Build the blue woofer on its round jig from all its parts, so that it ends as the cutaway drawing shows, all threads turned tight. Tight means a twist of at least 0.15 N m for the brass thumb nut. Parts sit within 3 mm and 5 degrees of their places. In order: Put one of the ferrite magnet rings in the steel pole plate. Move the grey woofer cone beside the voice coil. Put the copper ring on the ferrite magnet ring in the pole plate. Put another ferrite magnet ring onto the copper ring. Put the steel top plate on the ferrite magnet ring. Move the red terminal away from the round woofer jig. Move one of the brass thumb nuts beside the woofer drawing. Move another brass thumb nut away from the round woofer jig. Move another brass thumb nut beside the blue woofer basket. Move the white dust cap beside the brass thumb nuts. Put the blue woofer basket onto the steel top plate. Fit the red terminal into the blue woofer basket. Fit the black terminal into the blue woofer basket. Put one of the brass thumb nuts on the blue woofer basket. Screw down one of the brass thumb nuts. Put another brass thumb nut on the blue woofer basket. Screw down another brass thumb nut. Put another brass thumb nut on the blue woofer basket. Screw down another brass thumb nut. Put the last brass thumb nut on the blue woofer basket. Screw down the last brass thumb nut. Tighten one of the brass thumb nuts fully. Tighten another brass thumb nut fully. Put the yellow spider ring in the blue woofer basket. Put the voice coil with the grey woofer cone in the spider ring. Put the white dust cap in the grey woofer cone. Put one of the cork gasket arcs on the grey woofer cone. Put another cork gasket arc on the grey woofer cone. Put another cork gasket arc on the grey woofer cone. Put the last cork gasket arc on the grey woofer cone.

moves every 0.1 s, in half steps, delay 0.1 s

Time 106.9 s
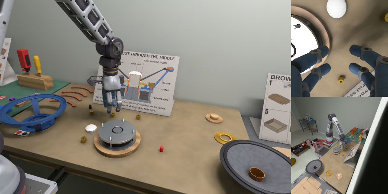C527 R469598416500600500458500591035t518475647i518525647m482525647r482475647e427473359

R493490452
R497498478
R499498492
hold
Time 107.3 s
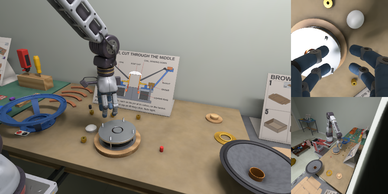C527 R467595405500600500458500591034t518475647i518525647m482525647r482475647e423469351

hold
B500501500
B500510500
B500525500
B500539500
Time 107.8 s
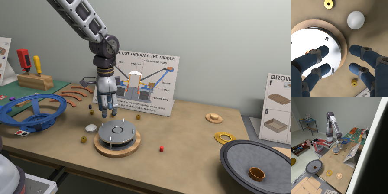C527 R466596405500600500458500591034t518475647i518525647m482525647r482475647e422469351

B500545500
B500539500
B500524500
hold
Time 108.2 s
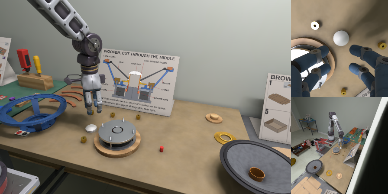C527 R450595410500600500458500591034t518475647i518525647m482525647r482475647e406469356

hold
hold
hold
hold
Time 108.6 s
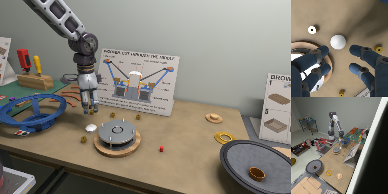C527 R448596410500600500458500591034t518475647i518525647m482525647r482475647e404469356

hold
R499502494500514500500
R498504489500532500500
R496506482500552500500
